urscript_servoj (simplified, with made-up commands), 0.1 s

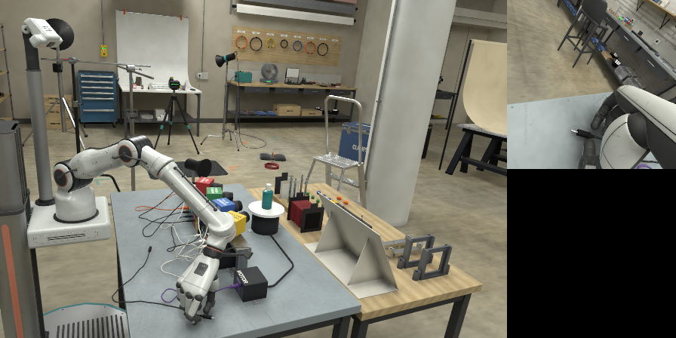R joints 49 58 66 -63 77 92, 423 -615 -1, 0 0 -100, -77 -64 0, 10, tips 24 44 155, 25 89 157, 9 61 105, -14 57 94, -30 55 85. Torso joints 509. Base. Camera 127 -1577 836, 39 87 -31, 92 -39 8
servoj([0.8487, 1.0083, 1.1489, -1.1034, 1.3359, 1.5986])
rq_move(237)
set_thumb([0.024, 0.044, 0.155])
set_index([0.025, 0.089, 0.157])
set_middle([0.009, 0.061, 0.105])
set_ring([-0.014, 0.057, 0.094])
set_little([-0.030, 0.055, 0.085])
set_torso([0.509])
set_base([0.000, 0.000, 0.0000])

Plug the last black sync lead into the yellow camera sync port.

servoj([0.8501, 1.0333, 1.1090, -1.1016, 1.3478, 1.5794])
rq_move(236)
set_index([0.024, 0.089, 0.158])
set_middle([0.009, 0.061, 0.106])
set_little([-0.030, 0.055, 0.084])
set_base([0.000, 0.000, 0.0001])
